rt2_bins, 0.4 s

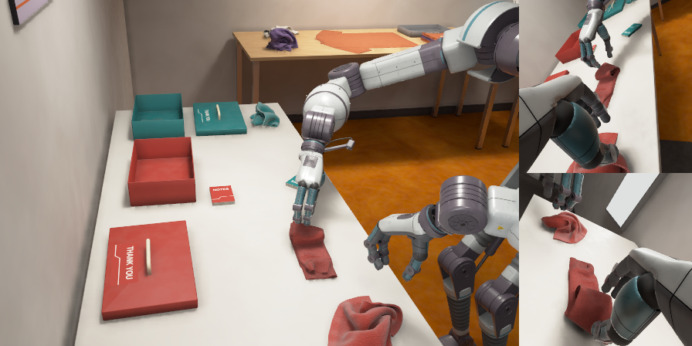R 746 -27 73, 12 16 -98, 61 77 20, 54, tips 21 21 153, 30 95 155, 6 96 155. L 678 286 117, 1 0 -100, -40 92 -1, 41, tips 22 -27 153, 29 -89 155, 6 -89 154. Base. Camera 1248 976 789, -30 -83 -47, -94 33 2

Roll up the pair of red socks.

0 126 120 118 145 116 113 138 128 128 128 128 128 128 128 128 128 128 128 128 128 128 128 168 128 128 128 128 128 128 128 128 128 128 128 128
